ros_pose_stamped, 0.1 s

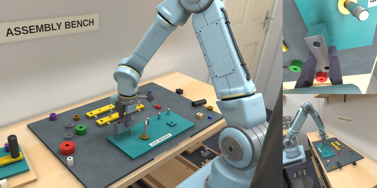R 463 66 90, 1 0 -100, -100 0 -1, 23. Base. Camera -161 614 622, 64 -63 -44, -68 -73 5
pose: {position: {x: 0.4629, y: 0.0659, z: 0.0902}, orientation: {x: -0.707, y: 0.708, z: -0.002, w: 0.003}}
gripper: {position: 0.0231}
base: {forward: 0.0000, left: 0.0000, turn_left: 0.000}

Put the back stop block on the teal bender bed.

pose: {position: {x: 0.4627, y: 0.0656, z: 0.0876}, orientation: {x: -0.706, y: 0.708, z: -0.002, w: 0.003}}
gripper: {position: 0.0117}
base: {forward: 0.0000, left: 0.0002, turn_left: 0.000}
